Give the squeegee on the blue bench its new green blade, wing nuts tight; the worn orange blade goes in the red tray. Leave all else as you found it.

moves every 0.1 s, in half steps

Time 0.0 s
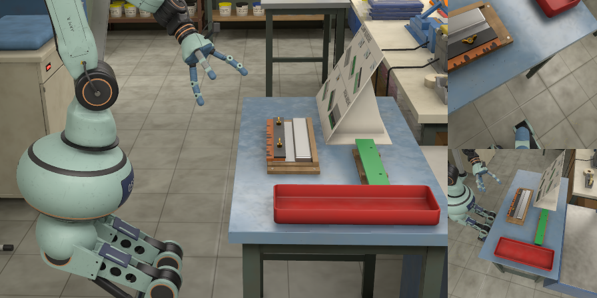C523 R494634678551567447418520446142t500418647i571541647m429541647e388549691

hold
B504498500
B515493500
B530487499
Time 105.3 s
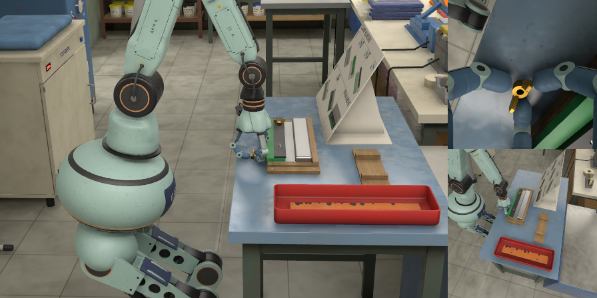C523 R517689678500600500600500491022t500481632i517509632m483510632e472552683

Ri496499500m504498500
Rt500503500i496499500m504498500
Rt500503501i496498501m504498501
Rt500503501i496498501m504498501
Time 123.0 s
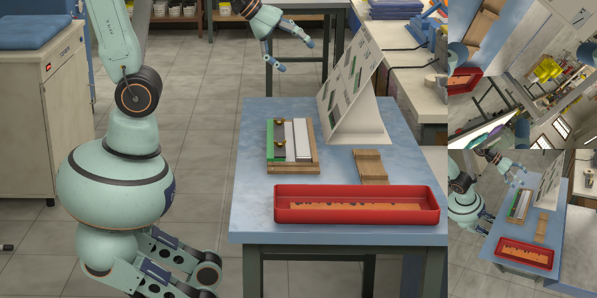C523 R546612682575566498566425508111t500437647i554532647m445532647e415549685

hold
hold
R500500500
hold
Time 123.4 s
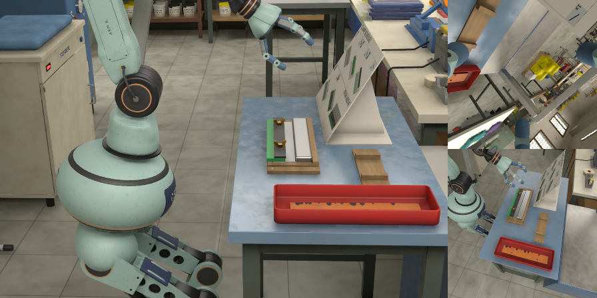C523 R546612682576565498565424508111t500437647i554532647m445532647e414550685

hold
hold
hold
hold
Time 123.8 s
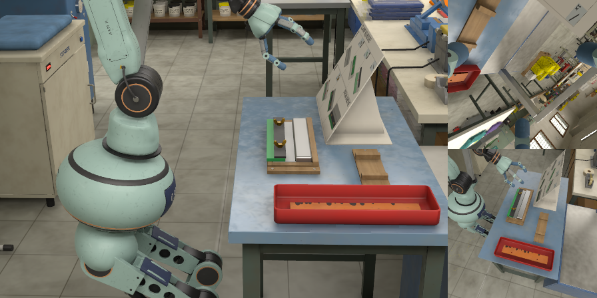C523 R546612682576565498565424508111t500437647i554532647m445532647e414550685

hold
hold
hold
hold
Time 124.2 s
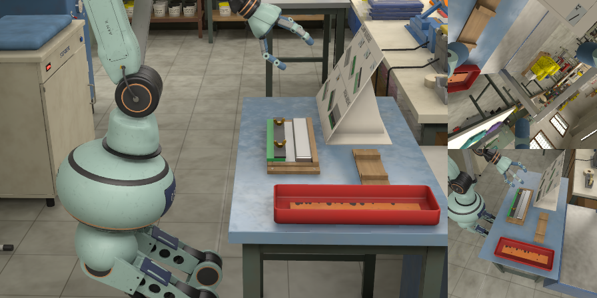C523 R546612682576565498565424508111t500437647i554532647m445532647e414550685

done
